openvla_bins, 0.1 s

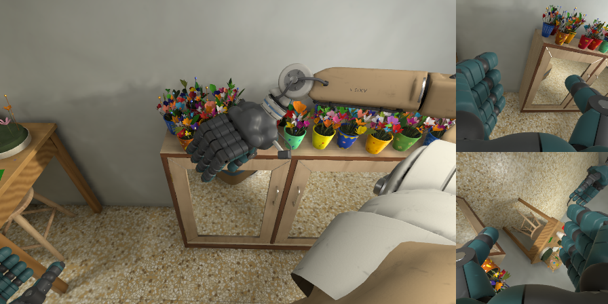R -23 26 639, -65 66 37, -58 -13 -80, 111, tips 0 -71 181, 43 65 184, 14 65 184, -14 65 184, -43 65 184. L -467 279 590, 22 -55 81, 95 -6 -31, 109, tips 0 71 181, 43 -64 184, 14 -64 184, -14 -64 184, -43 -64 184. Camera 1554, 0 -71 -70

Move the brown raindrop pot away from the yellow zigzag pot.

117 126 130 123 123 150 165 128 125 128 128 126 128 128 126 128 128 126 128 128 126 128 140 129 132 136 124 131 164 128 130 128 128 131 128 128 131 128 128 131 128 128 131 128
